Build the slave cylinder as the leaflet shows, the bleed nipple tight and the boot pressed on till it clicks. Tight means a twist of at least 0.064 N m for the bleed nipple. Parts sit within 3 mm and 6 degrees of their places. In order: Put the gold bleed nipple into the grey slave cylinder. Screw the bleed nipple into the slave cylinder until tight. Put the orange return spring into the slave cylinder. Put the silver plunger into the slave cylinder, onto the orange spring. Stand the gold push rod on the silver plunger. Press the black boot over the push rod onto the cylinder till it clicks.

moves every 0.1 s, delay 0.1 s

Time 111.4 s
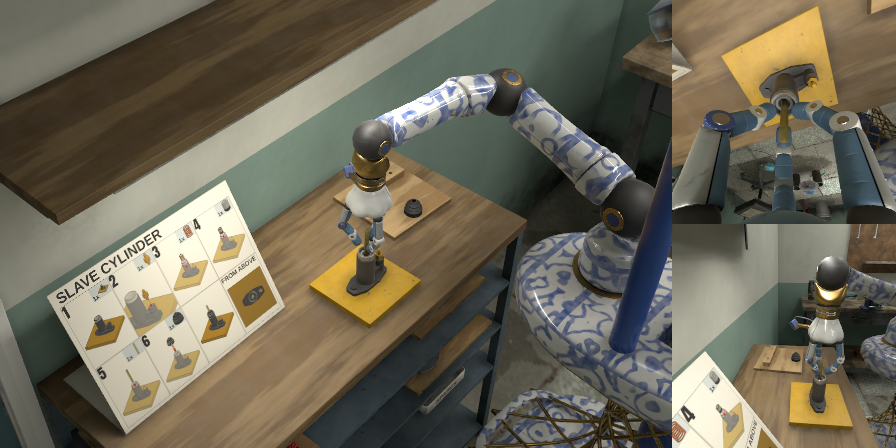C541 R516807585498600500600502494021t500482646i516509647m484509647e584748632

hold
hold
R500489500
R501477501e501492497
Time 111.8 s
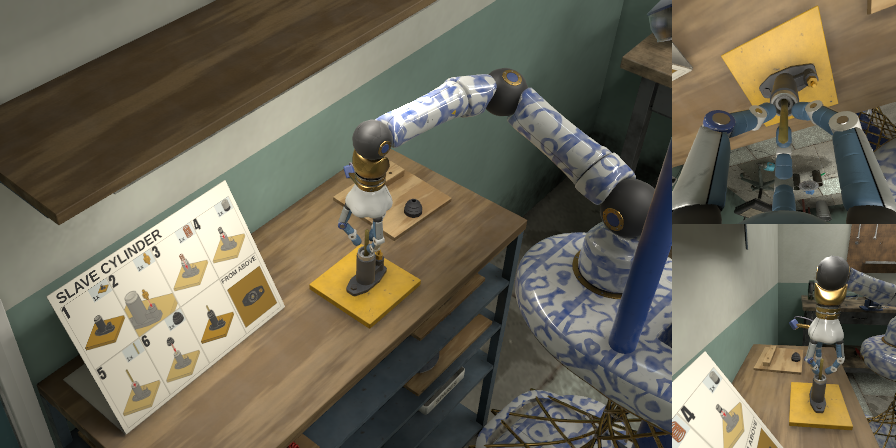C541 R516805585498600500600502494021t500482646i516509647m484509647e584747632

R503466505e505488498
R506463512t500497501i503502500m498502500e509486501
R513475527t500491501i508504500m493504500e519490512
R521493541t500486500i512507500m488507500e528498523
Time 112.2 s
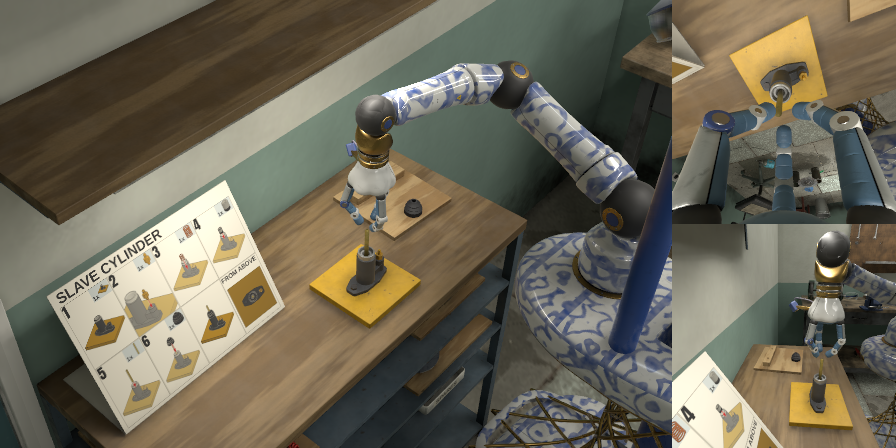C541 R518793588498600500600502494024t500480647i517510647m483510647e587743632

R525506549t500487500i512507500m488507500e534504528
R525510549500500499500e534507527
R524512548e535509525
R524513548e534510522
